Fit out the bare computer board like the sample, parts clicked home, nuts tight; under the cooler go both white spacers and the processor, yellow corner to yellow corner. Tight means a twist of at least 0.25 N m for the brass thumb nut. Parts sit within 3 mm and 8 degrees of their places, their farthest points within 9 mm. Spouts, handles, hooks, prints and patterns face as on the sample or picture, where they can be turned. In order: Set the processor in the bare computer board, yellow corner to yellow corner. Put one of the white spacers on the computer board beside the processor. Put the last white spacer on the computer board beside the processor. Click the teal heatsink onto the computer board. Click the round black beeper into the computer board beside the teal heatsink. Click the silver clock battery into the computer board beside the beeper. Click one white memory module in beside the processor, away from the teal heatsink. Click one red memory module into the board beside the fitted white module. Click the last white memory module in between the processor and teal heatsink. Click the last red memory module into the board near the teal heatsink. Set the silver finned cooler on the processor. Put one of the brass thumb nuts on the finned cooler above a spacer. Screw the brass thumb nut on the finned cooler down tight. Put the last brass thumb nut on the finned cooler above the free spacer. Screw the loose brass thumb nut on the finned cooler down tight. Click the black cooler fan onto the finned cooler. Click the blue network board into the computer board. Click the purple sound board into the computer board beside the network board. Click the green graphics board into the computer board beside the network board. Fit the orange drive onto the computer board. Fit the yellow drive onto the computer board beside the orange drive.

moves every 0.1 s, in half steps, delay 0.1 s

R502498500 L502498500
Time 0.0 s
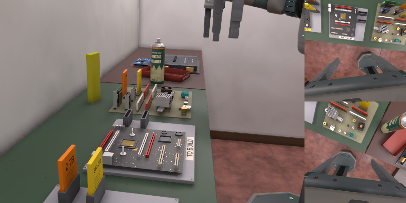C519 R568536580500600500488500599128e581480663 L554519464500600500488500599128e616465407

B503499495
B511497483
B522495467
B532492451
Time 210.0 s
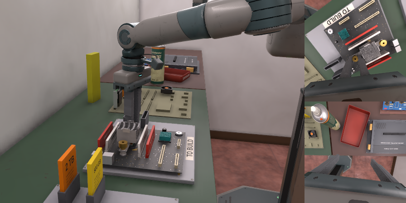C519 R563536660500600500527500596128e622482719 L490589454500600500442500418022e563500415

L502502501500636500500
L502504501500636500500
L502504501500634500500
L502504501500634500500e496498503
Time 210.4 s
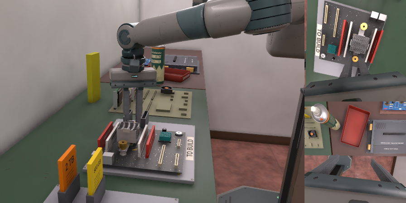C519 R563536660500600500527500596128e622482719 L490589454500600500400500495022e563500415

L502504501500634500500
L502504501500636500500
L502504501500636500500
L502504501500636500500
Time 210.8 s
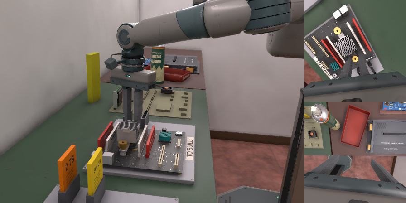C519 R563536660500600500527500596128e622482719 L490589454500600500420500560022e562500415

L502504501500634500500e494496504
L502504501500632500500
L502504501500622500500
L502504501500604500500
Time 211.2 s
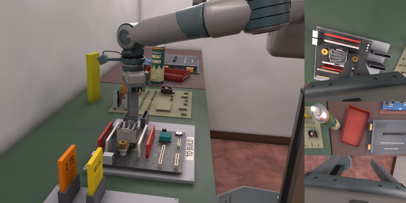C519 R563536660500600500527500596128e622482719 L490589454500600500495500600022e562499416

L502504501500570500500
hold
hold
hold
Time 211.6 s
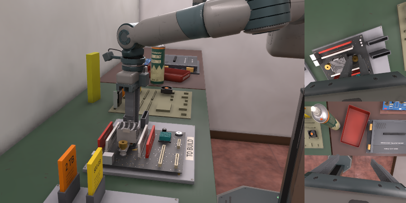C519 R563536660500600500527500596128e622482719 L490589454500600500533500594022e562500416

hold
L502498501
hold
hold
hold
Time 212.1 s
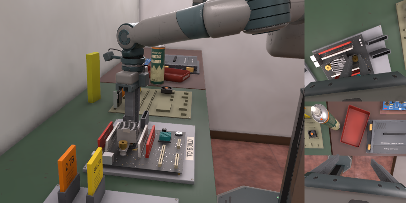C519 R563536660500600500527500596128e622482719 L490589454500600500534500594022e562500415

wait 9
L502498501500500500510
L502502501500500500505
hold
hold
